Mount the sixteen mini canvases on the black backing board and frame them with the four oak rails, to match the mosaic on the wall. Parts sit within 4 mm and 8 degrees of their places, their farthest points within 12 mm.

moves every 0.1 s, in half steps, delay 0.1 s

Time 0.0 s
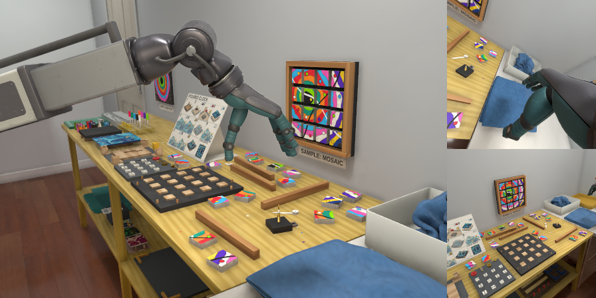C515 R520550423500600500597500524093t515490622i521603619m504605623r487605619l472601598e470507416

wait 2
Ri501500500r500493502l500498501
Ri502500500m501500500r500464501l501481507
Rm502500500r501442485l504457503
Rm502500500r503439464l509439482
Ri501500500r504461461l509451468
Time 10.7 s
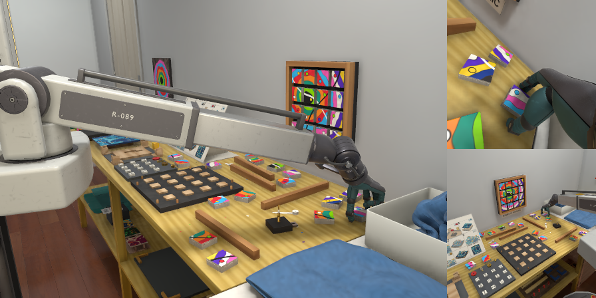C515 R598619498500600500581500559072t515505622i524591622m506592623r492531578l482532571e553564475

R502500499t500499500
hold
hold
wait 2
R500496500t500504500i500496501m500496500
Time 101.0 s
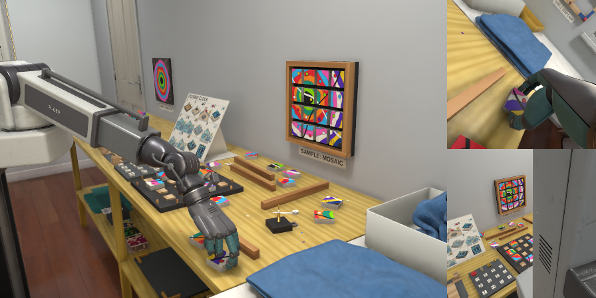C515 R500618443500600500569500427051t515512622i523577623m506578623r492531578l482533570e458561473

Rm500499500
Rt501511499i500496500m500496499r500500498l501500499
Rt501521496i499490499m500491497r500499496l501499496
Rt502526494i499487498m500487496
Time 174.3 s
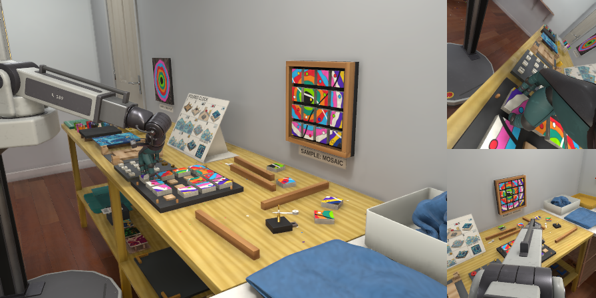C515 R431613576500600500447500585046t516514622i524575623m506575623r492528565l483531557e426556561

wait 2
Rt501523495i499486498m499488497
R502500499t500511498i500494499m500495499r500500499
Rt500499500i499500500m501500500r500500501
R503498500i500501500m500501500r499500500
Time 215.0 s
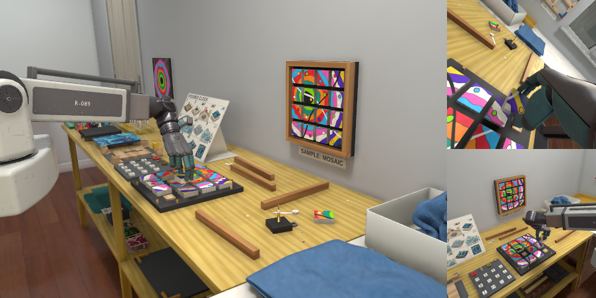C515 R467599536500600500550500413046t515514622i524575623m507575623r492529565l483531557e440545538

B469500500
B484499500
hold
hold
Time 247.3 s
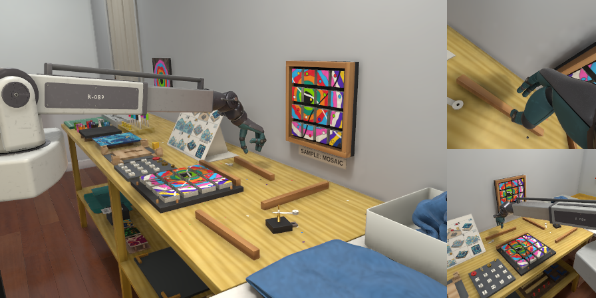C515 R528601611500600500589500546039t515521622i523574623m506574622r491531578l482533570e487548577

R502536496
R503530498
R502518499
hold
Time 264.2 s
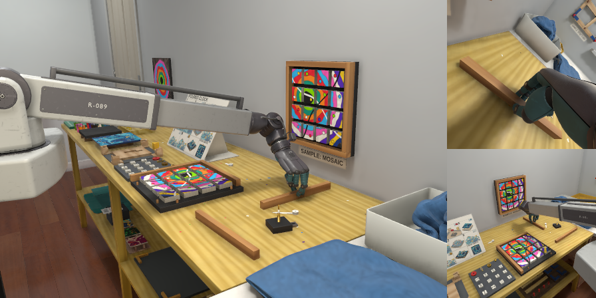C515 R560616537500600500557500418012t516534622i523561623m507560623r492529572l484530563e519561545

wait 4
R500474497
R499444498
R483424497
R467420494
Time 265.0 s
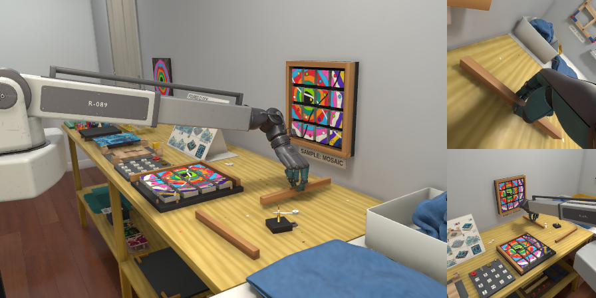C515 R559609536500600500557500418012t516534622i523561623m507560623r492529572l484530563e517553545

R444440490
R430468488500502500500
R436488489
R453496492
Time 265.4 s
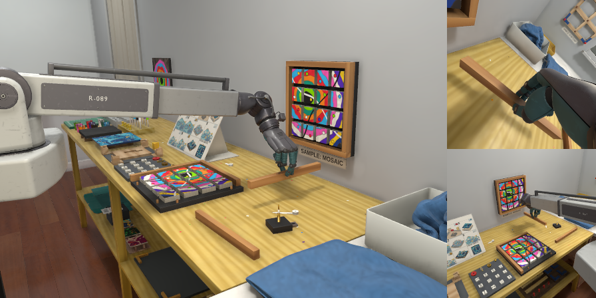C515 R546598535501600500556500417012t516534622i523561623m507560623r492529572l484530563e504545542

R475500496
hold
hold
hold
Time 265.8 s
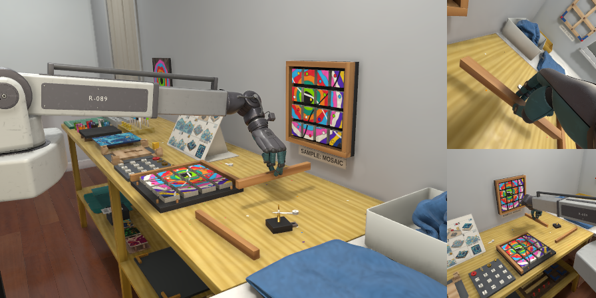C515 R542598534501600500556500417012t516534622i523561623m507560623r492529572l484530563e501545542

hold
R502500499 B494501500
B483503500
B471505500
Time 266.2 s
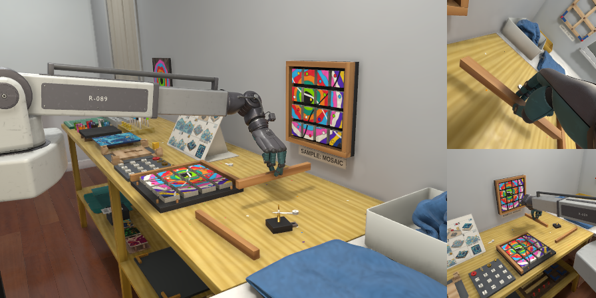C515 R541598534500600500556500417012t516534622i523561623m507560623r492529572l484530563e501545542

B460507500
B450509500
B443510500
B439511500
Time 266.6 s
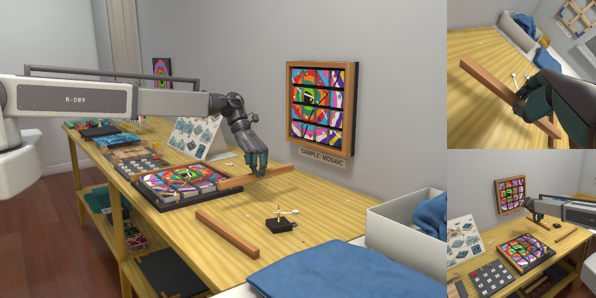C515 R521598533500600500556500417012t516534622i523561623m507560623r492529572l484530563e478545540

B437512500
B436512500
B438511500
B444510500
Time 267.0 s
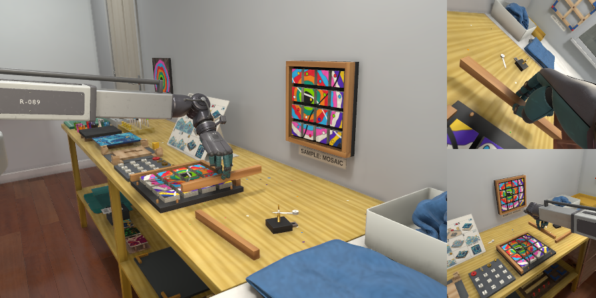C515 R494598531500600500556500417012t516534622i523561623m507560623r492529572l484530563e450545538

B452509500
B461507500
B471505500
B483503500
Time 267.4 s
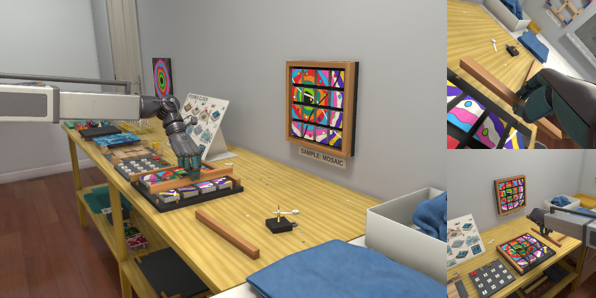C515 R475598530501600500556500417012t516534622i523561623m507560623r492529572l484530563e435545537

hold
hold
hold
hold
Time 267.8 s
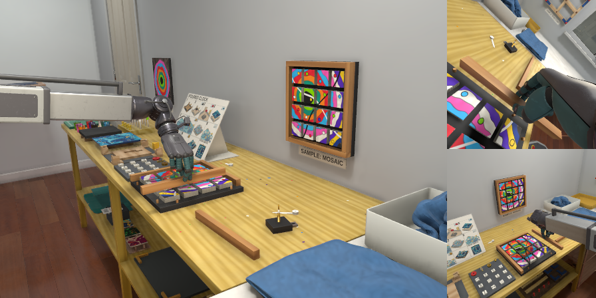C515 R471598529500600500556500417012t516534622i523561623m507560623r492529572l484530563e431545537

hold
hold
hold
R524500513
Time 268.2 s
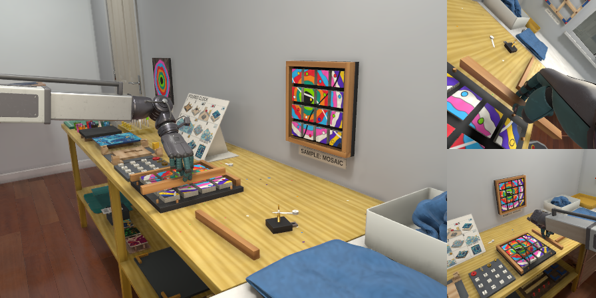C515 R471598529500600500556500417012t516534622i523561623m507560623r492529572l484530563e431545537

R548502527497500500500
R564508536496500498500
R565518537496500498500
R546528527498500497500
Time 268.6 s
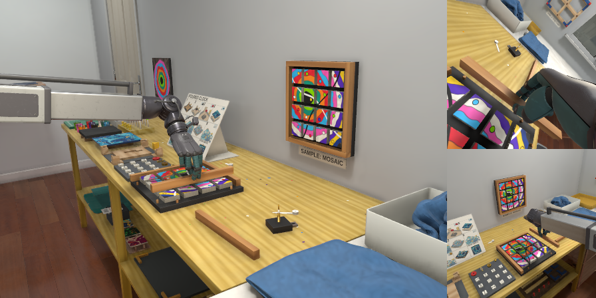C515 R479599534501600498556498417012t516534622i523561623m507560623r492529572l484530563e439546543

R524532513
R507520503
hold
hold
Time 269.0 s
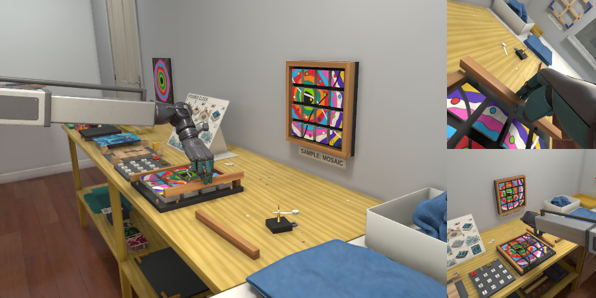C515 R486604538502600497556496417012t516534622i523561623m507560623r492529572l484530563e445552547

hold
hold
hold
R503500493498500501500
R502502489
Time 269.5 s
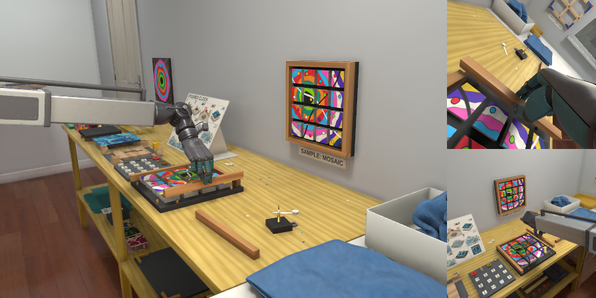C515 R486604538502600497556496417012t516534622i523561623m507560623r492529572l484530563e445552547

R501504492
R500506497
R502508499
R500510497
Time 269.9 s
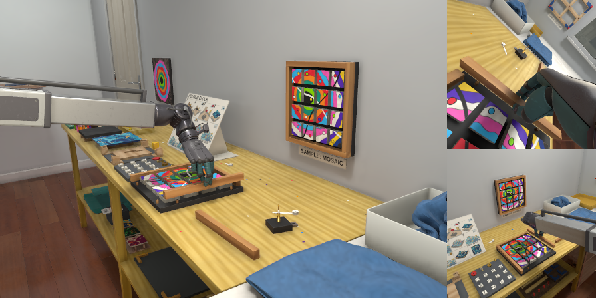C515 R486605537502600496556496417012t516534622i523561623m507560623r492529572l484530563e445553547

R500512497501502502500
R500510497
R502504499500500500500
hold
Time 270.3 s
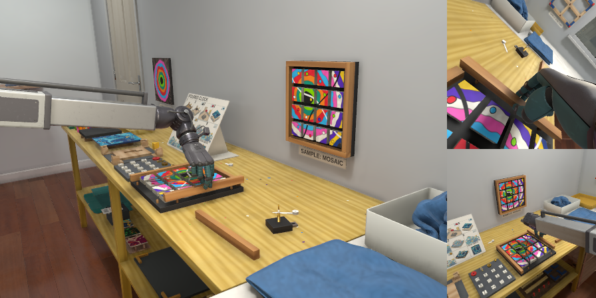C515 R486608537501600497555497417012t516534622i523561623m507560623r492529572l484530563e446555546

hold
hold
R498500501
R497502502
R497502502
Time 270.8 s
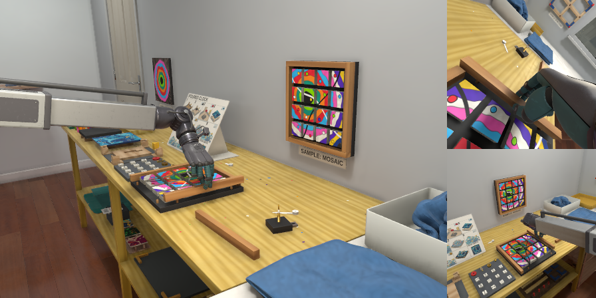C515 R486608538502600496556496417012t516534622i523561623m507560623r492529572l484530563e445555547

R498502501
R500504500
R502506499
R502506499
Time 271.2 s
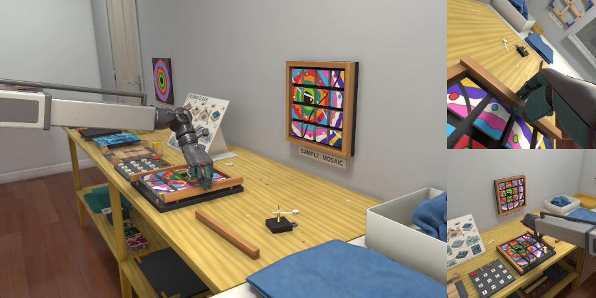C515 R485609538502600496555496417012t516534622i523561623m507560623r492529572l484530563e445556547

R502506499
R500504500
R502504499
hold
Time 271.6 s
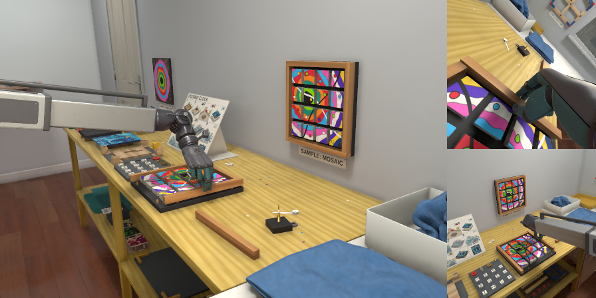C515 R485610538502600496556496417012t516534622i523561623m507560623r492529572l484530563e445557547

R500500497
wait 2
R502500499t501517494i499492498m499490496l500499501
R502502499t500506498i500497499m500496498r500500499l500500501
Rt500499500i500501500m500501500r500500501l500501500
R500498497r500500501l500501500
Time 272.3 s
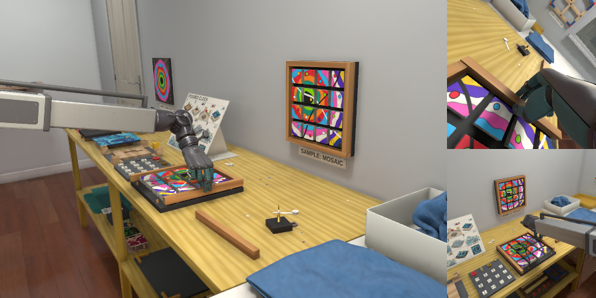C515 R485611538502600496556496417014t516533622i523562623m507561623r492529572l483529563e445557547

R502496499t500499500i500501500m500501500r500500499
R502490499t500499500r500500499
R500480500t500497500i500503500m500503500l501500500
R500474497497500500500t500494499i500506500m500507499r500501502l500500502
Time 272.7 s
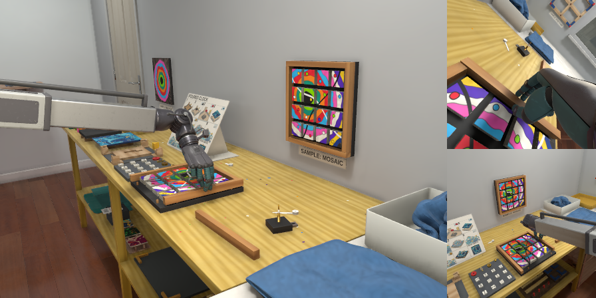C515 R485609538502600496556496417017t516531622i523564623m507563624r492529572l483530563e445557547

R505478487496500498500t499492499i500509500m500510499r500501503l500501505
R510486476495500496500t499490500i500511500m500511499l499501505
R515496470495500496500r499501503l499502504
R515504470494500495500i500504500l499502504
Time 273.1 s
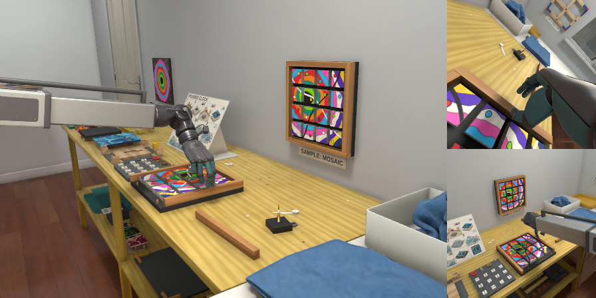C515 R487605534504600493556492417040t515521622i523575623m507575623r492530576l482531567e445554545

R509512479r499501502l500501502
R504516492r500501501l500501502
R503520498
R502522499
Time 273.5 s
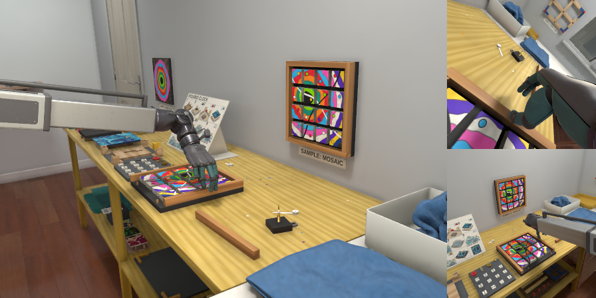C515 R489608532506599491555490417042t515519622i523576623m507576623r491531578l482532569e446556544

R500526497
R502530496
R502530496
Rt500498502
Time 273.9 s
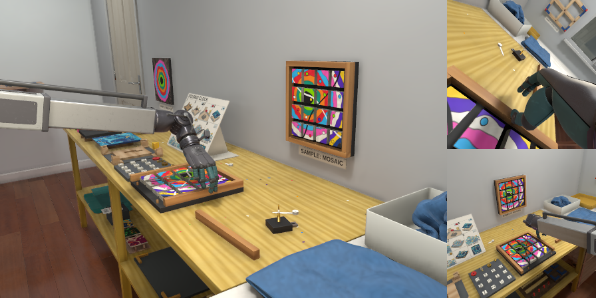C515 R488608532506600493556491417041t515521620i523576623m507576623r491531578l482532570e446557544

hold
Rt500496503
R504522495i500499500m500499500
R504498495t500500502i500495500m500495500
